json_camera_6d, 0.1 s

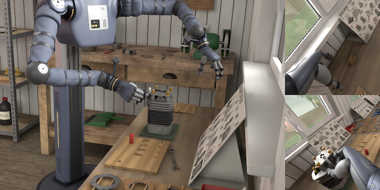R 25 -2 1571, 89 29 35, 27 29 -92, 13, tips 15 27 124, 15 66 126, 6 44 74, -10 40 66, -21 39 60. L 326 -98 1744, -5 96 29, -73 -23 64, 94, tips 15 8 124, 24 -101 125, 6 -101 125, -10 -41 66, -21 -39 60. Base. Camera 608, 4 -96 -29
{"right": {"position": [0.025, -0.002, 1.571], "rotation": [0.363, -0.914, -0.180, 0.265, 0.287, -0.920], "gripper": 0.013, "thumb": [0.015, 0.027, 0.124], "index": [0.015, 0.066, 0.126], "middle": [0.006, 0.044, 0.074], "ring": [-0.010, 0.040, 0.066], "little": [-0.021, 0.039, 0.060]}, "left": {"position": [0.326, -0.098, 1.744], "rotation": [-0.677, 0.186, -0.712, -0.734, -0.231, 0.638], "gripper": 0.094, "thumb": [0.015, 0.008, 0.124], "index": [0.024, -0.101, 0.125], "middle": [0.006, -0.101, 0.125], "ring": [-0.010, -0.041, 0.066], "little": [-0.021, -0.039, 0.060]}, "base": [0.000, 0.000, 0.000]}

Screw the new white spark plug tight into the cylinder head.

{"right": {"position": [0.025, -0.002, 1.570], "rotation": [0.345, -0.929, -0.135, 0.405, 0.277, -0.871], "gripper": 0.013, "thumb": [0.015, 0.027, 0.125], "index": [0.015, 0.066, 0.126], "middle": [0.006, 0.044, 0.074], "ring": [-0.010, 0.040, 0.066], "little": [-0.021, 0.039, 0.060]}, "left": {"position": [0.326, -0.099, 1.744], "rotation": [-0.677, 0.184, -0.712, -0.734, -0.231, 0.639], "gripper": 0.094, "thumb": [0.015, 0.007, 0.124], "index": [0.024, -0.101, 0.125], "middle": [0.006, -0.101, 0.125], "ring": [-0.010, -0.041, 0.066], "little": [-0.021, -0.039, 0.059]}, "base": [0.000, 0.000, 0.000]}
